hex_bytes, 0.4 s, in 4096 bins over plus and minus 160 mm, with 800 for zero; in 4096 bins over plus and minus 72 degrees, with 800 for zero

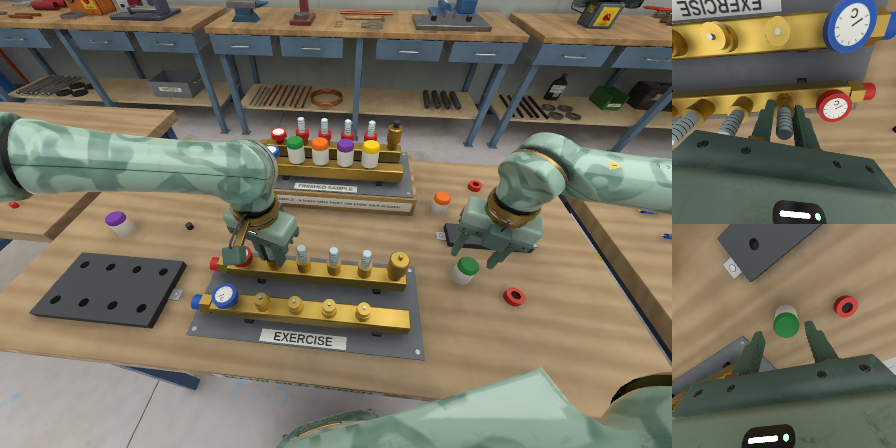R 270 421 274, -1 100 -1, 90 0 -44, 56. L -123 419 270, -1 100 1, -92 -1 39, 26. Base. Head -14 50. Camera 1381, 0 77 64, 100 0 0

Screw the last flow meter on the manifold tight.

8008008008008008007CB7FC7F9804807800DADD92800800800800800
